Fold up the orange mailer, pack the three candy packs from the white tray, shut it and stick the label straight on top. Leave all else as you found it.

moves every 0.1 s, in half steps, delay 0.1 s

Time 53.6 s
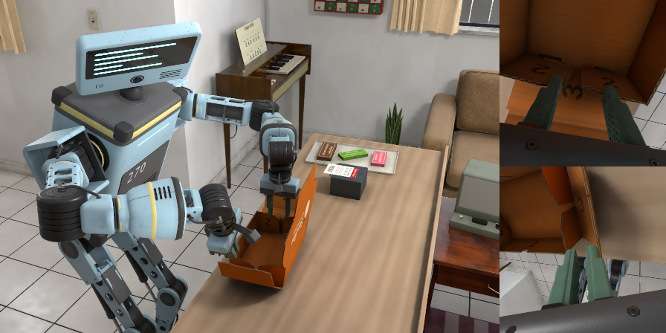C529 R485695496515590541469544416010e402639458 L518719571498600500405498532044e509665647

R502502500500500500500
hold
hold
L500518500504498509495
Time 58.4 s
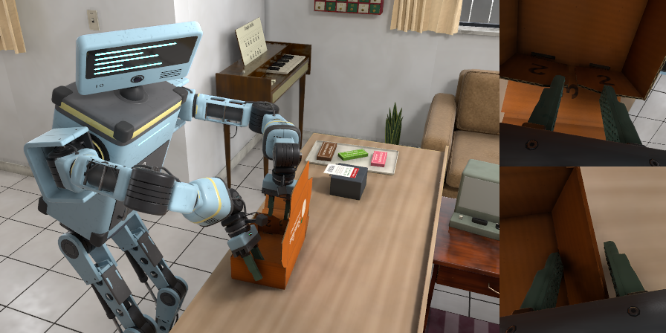C529 R503728514543580459468471410040e441642483 L517719571490600502406490531039e508666645

R501502494498500502494
hold
R501502496498500500494
hold
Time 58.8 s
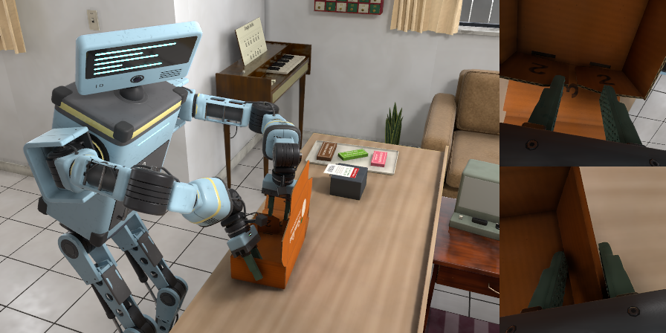C529 R503728513543580459469471409030e441642483 L517720571490600502405490531039e508666645

R502502500500502502494
hold
R502502502498502500494
hold
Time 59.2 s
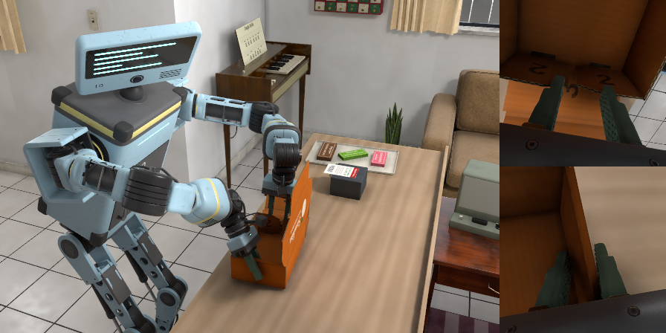C529 R503728512543581460469472409024e440642482 L517720571490600503405490531039e508666645

R503502503496500501494
hold
R502504502496502501500
hold
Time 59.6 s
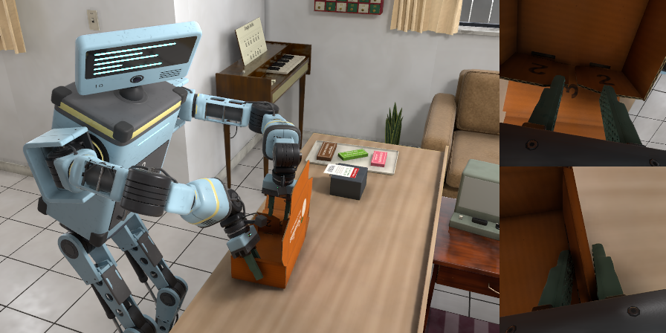C529 R503728513544581462470473409022e440642482 L517720571490600503405490531038e508666645

R503504503500504500494
R503504503507504496500
R503506503509504496500
R503504503507502496494
